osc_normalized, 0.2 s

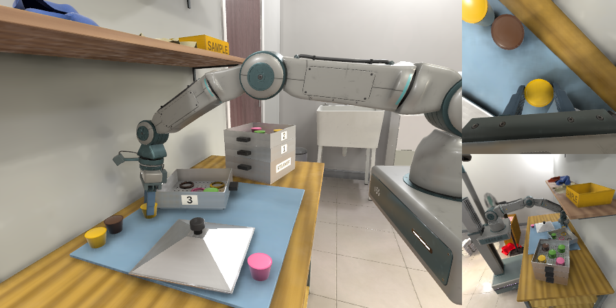R 781 -87 38, 14 10 -99, 58 -82 0, 47. Camera 402 543 382, 18 -95 -27, -98 -18 -4

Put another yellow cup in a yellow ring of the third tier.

[0.001, -0.001, 0.030, 0.000, 0.000, 0.000, 0.17]
